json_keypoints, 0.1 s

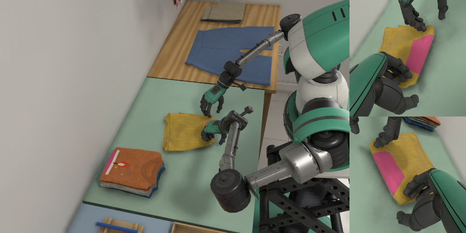R 401 -232 40, 1 1 -100, 75 66 1, 34, tips 15 22 124, 21 71 125, 4 72 125, -12 72 121, -28 74 109. L 373 -67 40, 0 -1 -100, -81 59 -1, 34, tips 15 -22 124, 21 -71 125, 4 -72 125, -13 -72 122, -27 -74 109. Base. Camera 312 877 1067, 18 -71 -68, -98 -19 -6
{"right": {"points": [400.7, -232.1, 159.8, 380.9, -249.4, 39.6, 421.7, -213.6, 40.0], "thumb": [15.3, 22.3, 124.1], "index": [20.8, 71.2, 125.4], "middle": [3.9, 71.9, 125.3], "ring": [-12.4, 71.5, 121.5], "little": [-27.7, 74.1, 109.1]}, "left": {"points": [373.3, -66.0, 160.3, 351.4, -51.5, 40.1, 394.9, -83.4, 40.5], "thumb": [15.0, -22.4, 124.3], "index": [21.1, -71.0, 125.2], "middle": [4.0, -71.7, 125.2], "ring": [-12.6, -71.8, 121.9], "little": [-27.2, -74.0, 109.2]}, "base": [0.0, 0.0, 0.000]}

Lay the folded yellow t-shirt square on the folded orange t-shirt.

{"right": {"points": [398.0, -238.5, 181.0, 379.2, -255.8, 60.7, 419.9, -220.0, 61.4], "thumb": [15.2, 22.0, 124.0], "index": [20.3, 70.8, 125.5], "middle": [3.8, 72.4, 124.6], "ring": [-12.6, 71.3, 121.7], "little": [-27.4, 73.9, 109.4]}, "left": {"points": [372.0, -57.7, 180.5, 349.7, -42.9, 60.4, 393.4, -75.0, 60.6], "thumb": [14.9, -22.5, 124.3], "middle": [4.1, -71.3, 125.1], "ring": [-12.7, -71.5, 121.9], "little": [-27.2, -74.2, 109.2]}, "base": [0.0, 0.1, 0.000]}
